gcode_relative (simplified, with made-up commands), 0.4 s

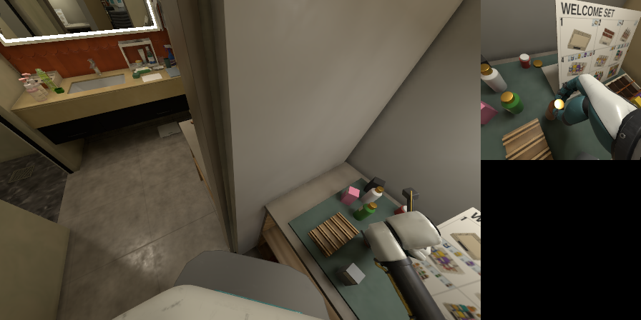R 331 -453 144, 34 3 -94, -16 -98 -9, 17, tips 15 30 124, 23 61 125, 6 63 125, -10 43 56, -22 42 51. Base. Camera 67 10 719, 65 13 -75, 20 -98 0

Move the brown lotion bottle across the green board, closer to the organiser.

G91 G1 X0.1 Y0.0 Z-14.8 A-1.0 B0.3 C-0.5 S1.9
